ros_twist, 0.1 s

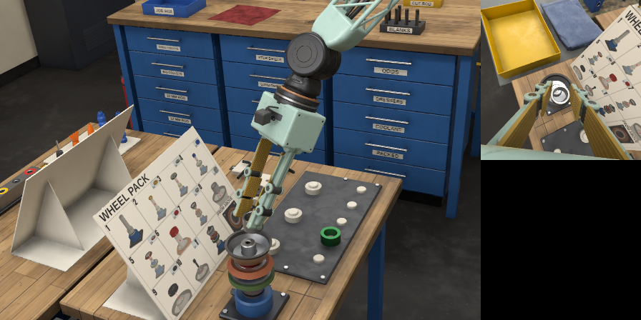R 769 489 239, 27 43 -86, 86 -52 0, 41. Camera 239 1397 977, 44 -74 -50, -88 -46 -9

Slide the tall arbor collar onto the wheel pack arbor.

twist: {linear: {x: 0.011, y: 0.061, z: -0.007}, angular: {x: 0.00, y: 0.00, z: 0.00}}
gripper: {position: 0.029}
